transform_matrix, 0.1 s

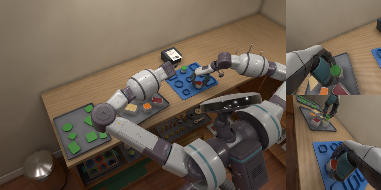R 591 -290 48, 1 0 -100, 77 64 0, 41, tips 21 28 153, 34 88 155, 9 89 155. L 697 37 117, 0 0 -100, -94 -35 1, 43, tips 22 -24 153, 34 -89 155, 9 -87 155. Base. Camera -148 640 1248, 55 -35 -76, -55 -84 -1
right matrix: -0.636 0.771 0.005 0.591 0.771 0.636 0.001 -0.290 -0.002 0.005 -1.000 0.048; gripper: 0.041; thumb: 0.021 0.028 0.153; index: 0.034 0.088 0.155; middle: 0.009 0.089 0.155
left matrix: 0.352 -0.936 -0.005 0.697 -0.936 -0.352 -0.002 0.037 0.000 0.005 -1.000 0.117; gripper: 0.043; thumb: 0.022 -0.024 0.153; index: 0.034 -0.089 0.155; middle: 0.009 -0.087 0.155
base: 0.000 0.000 0.000

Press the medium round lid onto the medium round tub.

right gripper: 0.053; thumb: 0.021 0.021 0.153; index: 0.034 0.095 0.155; middle: 0.009 0.096 0.155
left matrix: 0.244 -0.970 -0.005 0.682 -0.970 -0.244 -0.001 -0.010 0.000 0.005 -1.000 0.116; gripper: 0.028; thumb: 0.022 -0.032 0.152; index: 0.033 -0.086 0.154; middle: 0.009 -0.083 0.154
